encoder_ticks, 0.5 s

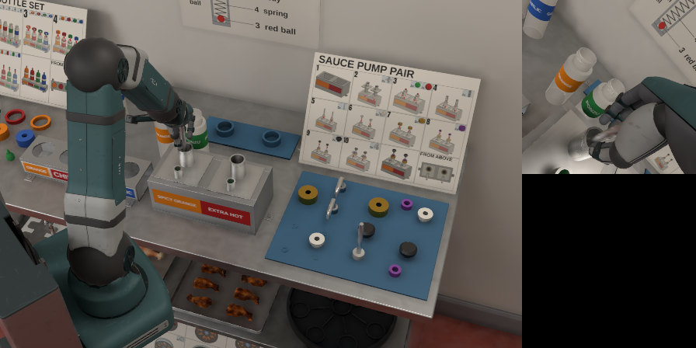R joints -40 18 127 -2 0, 424 327 184, 0 0 -100, 76 65 0, 26, tips 15 26 124, 22 67 126, 4 68 125. Torso joints 673. Base. Camera -166 -826 1350, 41 57 -71, 80 -61 -3
1591,2256,3491,2024,2048,26,15,26,124,22,67,126,4,68,125,673,0,0,2048

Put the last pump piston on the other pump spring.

1612,2140,3466,2165,2048,26,15,26,124,22,67,126,4,68,125,673,0,0,2048
